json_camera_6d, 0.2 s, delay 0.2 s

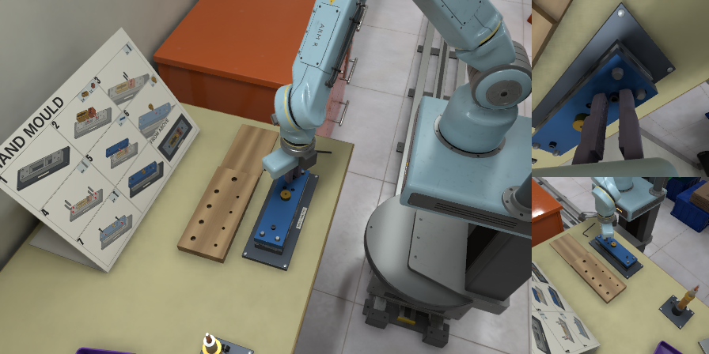R 64 -9 918, 0 62 79, 79 -49 38, 13. Camera 1520, -1 -62 -79
{"arm": {"position": [0.064, -0.009, 0.918], "rotation": [-0.619, -0.618, 0.486, 0.786, -0.489, 0.379], "gripper": 0.013}}

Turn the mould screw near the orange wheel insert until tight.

{"arm": {"position": [0.058, -0.011, 0.919], "rotation": [-0.999, 0.026, -0.019, -0.032, -0.785, 0.618], "gripper": 0.014}}
